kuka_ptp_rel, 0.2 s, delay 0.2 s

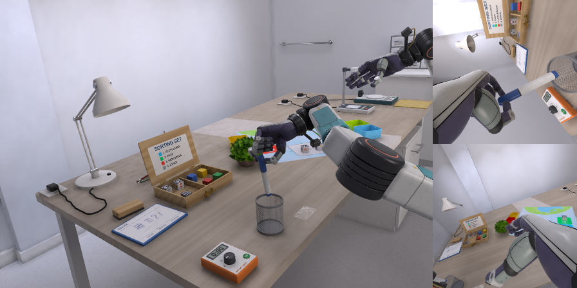R joints 130 51 -53 107 81 -90 106, 574 -150 376, 38 71 -59, 87 -49 -4, 93, tips 15 -10 122, 21 103 119, 4 105 123, -13 105 119, -28 101 98. L joints 140 32 -104 87 49 -108 23, 687 283 227, -8 85 -51, -100 -9 0, 0, tips 19 -34 104, 18 -61 104, 7 -32 70, -8 -29 64, -17 -31 57. Torso joints 109. Camera 198 1000 585, 63 -71 -32, -76 -64 -8

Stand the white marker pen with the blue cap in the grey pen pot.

R: PTP_REL {A1 -0.39, A2 0.18, A3 -0.09, A4 0.36, A5 -0.10, A6 0.22, A7 0.15}
L: PTP_REL {A1 -3.27, A2 0.81, A3 -1.21, A4 2.68, A5 -1.62, A6 0.40, A7 4.02}
L: SET_thumb({thumb_x -1.2, thumb_y -0.3, thumb_z -0.4})
SET_torso({t1 2.4})
